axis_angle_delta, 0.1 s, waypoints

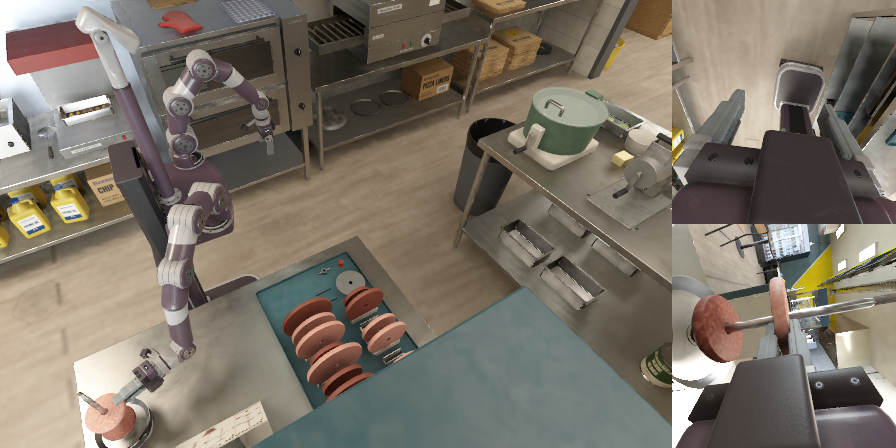R -384 -617 170, -93 -36 1, 0 1 100, 16. L 396 186 289, 0 0 -100, 0 -100 0, 94. Base. Camera 6 -1264 1398, 30 59 -75, 89 -46 0

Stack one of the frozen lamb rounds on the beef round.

right position: 0.1 0.1 -4.9; rotation: 0.96 -0.26 0.08 1.3; gripper: 0.0
left position: 0.1 0.0 0.0
base: -0.1 0.0 0.0
